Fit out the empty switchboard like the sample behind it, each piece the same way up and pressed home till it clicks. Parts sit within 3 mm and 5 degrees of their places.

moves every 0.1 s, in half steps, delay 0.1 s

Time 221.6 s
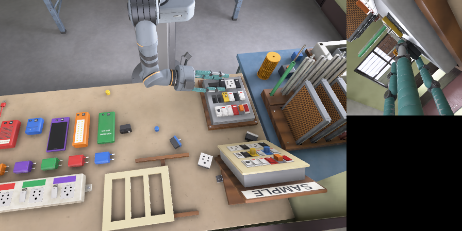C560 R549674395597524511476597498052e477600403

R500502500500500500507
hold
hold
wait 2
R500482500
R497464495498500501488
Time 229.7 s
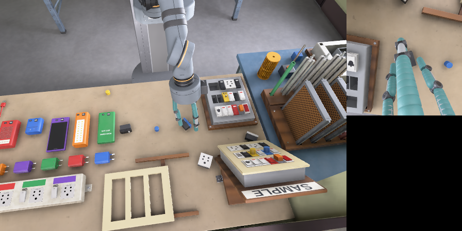C560 R515679351509598481443489419067e495581417

R506498532522556526500
R504502524515544522500
R501502513507524514500
hold
R500500502500502500500
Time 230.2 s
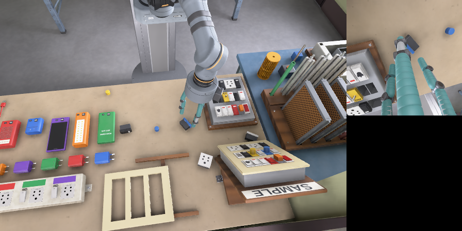C560 R516678356490599492421487440067e506587415

hold
hold
R500516498
R498530500
R498538500
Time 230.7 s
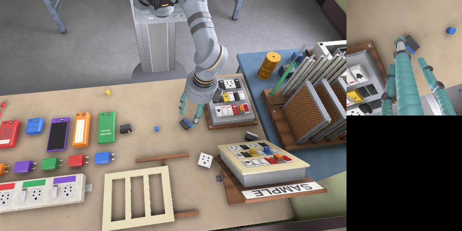C560 R516682356490599493421488440067e506588414

R500536500500502500500
R500524500
R500512500500500500477
R500506500
R500504500
